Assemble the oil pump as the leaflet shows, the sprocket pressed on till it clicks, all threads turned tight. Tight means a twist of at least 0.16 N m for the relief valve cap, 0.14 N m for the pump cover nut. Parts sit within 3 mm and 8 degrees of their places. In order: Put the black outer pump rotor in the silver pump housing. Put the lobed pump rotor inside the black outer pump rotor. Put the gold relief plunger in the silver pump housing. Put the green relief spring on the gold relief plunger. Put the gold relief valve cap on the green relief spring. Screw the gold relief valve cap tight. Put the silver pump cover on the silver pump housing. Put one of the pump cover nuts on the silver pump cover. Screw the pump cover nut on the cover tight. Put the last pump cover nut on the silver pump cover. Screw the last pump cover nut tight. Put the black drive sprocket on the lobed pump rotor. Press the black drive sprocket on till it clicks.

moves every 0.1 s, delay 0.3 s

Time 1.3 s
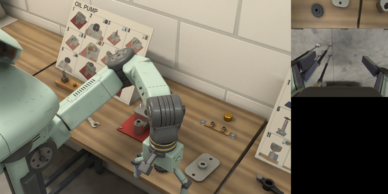C538 R514693408500600500581500441120e490658491

hold
B500498500
B499492500
B498484500
B497476500
B496469499
B496464499
B496460499
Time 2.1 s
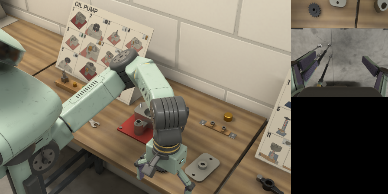C538 R517693406500600500581500441120e492658490

B495459500
B495460500
B495463500
B496467499
B497472499
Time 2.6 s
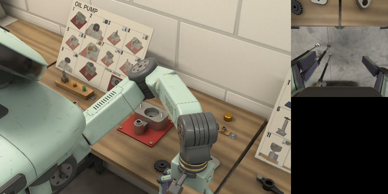C538 R532693392500600500581500441120e506658477

B498479500
B499487500
hold
hold
hold
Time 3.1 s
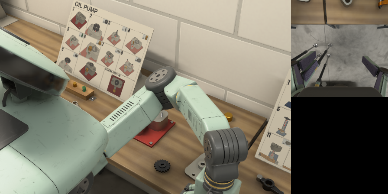C538 R543693381500600500580500441120e518658465

hold
hold
R499501507500498500460
R498501516500496500460
R496502530500493500460
R495503542500490500460e467499532
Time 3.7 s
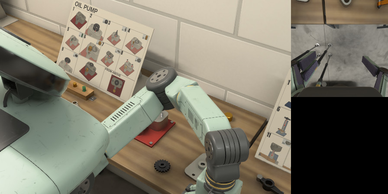C538 R543693381500600500580500441120e519658464

R493504552500487500460e453494538
R492504556500486500465e451499537
R492504557500486500500e452506534
R493504558500486501500e446498528
R493504559501485501500e444498525
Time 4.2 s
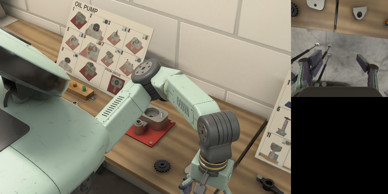C538 R541694398500600500588500453092e506658478

R492504558501485500500e450505520
R493505558501486500500e449503516
R493505558500486500500e448496510
R492504558501485500500e453499508
R492504559501485500500e460507507
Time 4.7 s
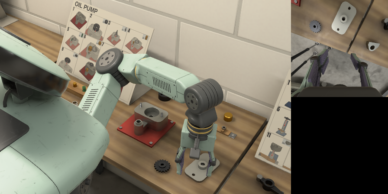C538 R537696428500600500597500477066e479660493

R493505560501485500500e461500502
R493505559500486500500e462492497
R492503559501485500500
R492504558501485500500
R493505559501485500500
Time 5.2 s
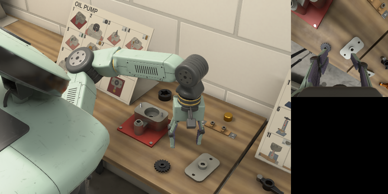C538 R534699458500600499600500503066e456661497

R493505558501486500500
R493504558501486500500
R493504559500486500500
R493504559500485500500
R493505557501485500500
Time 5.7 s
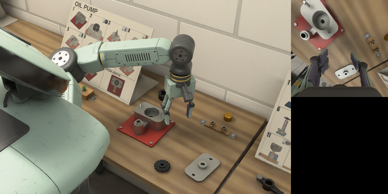C538 R530701488500600500596500529066e443662497

R493505558501485500500
R494507558501486500500
R495510555501487500500
R495513553502487500500
R496518542502489500500
